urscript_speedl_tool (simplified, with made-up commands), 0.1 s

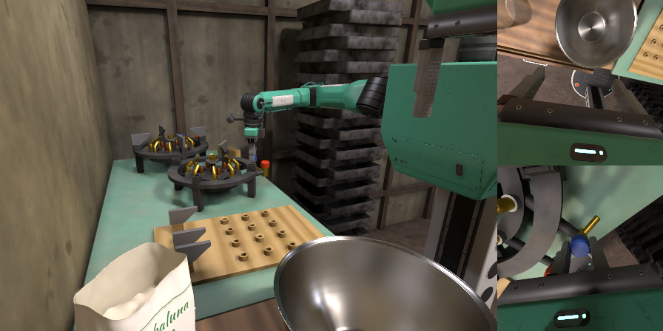R 14 326 1071, 0 100 0, 17 0 99, 30. L 228 42 282, 0 100 0, -40 0 92, 110. Base. Camera 420, 0 32 95, 100 0 0

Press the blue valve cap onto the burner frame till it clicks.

right: speedl(in_tool([-0.002, -0.001, 0.021, 0.00, 0.00, 0.00]), a=5)
right: rq_move(207)
left: speedl(in_tool([0.000, 0.000, 0.000, 0.00, 0.00, 0.00]), a=5)
left: rq_move(0)
set_base([0.000, 0.000, 0.00])
